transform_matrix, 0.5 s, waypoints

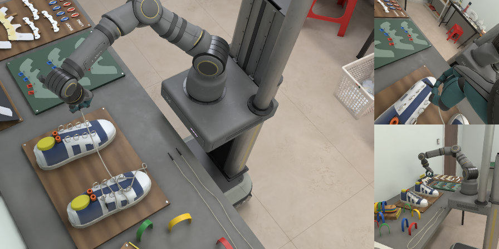R 479 -93 991, 28 -5 -96, -94 -20 -27, 0, tips 15 33 90, 16 46 91, 5 37 53. Base. Camera 720 670 2103, -37 -41 -83, -82 56 9
matrix: 0.176 -0.942 0.284 0.479 -0.979 -0.197 -0.048 -0.093 0.101 -0.270 -0.958 0.991; gripper: 0.000; thumb: 0.015 0.033 0.090; index: 0.016 0.046 0.091; middle: 0.005 0.037 0.053
base: 0.000 0.000 0.000

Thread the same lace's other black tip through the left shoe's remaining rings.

matrix: 0.785 -0.543 0.296 0.463 -0.578 -0.815 0.038 -0.004 0.221 -0.201 -0.954 0.998; thumb: 0.016 0.038 0.087; index: 0.017 0.040 0.088
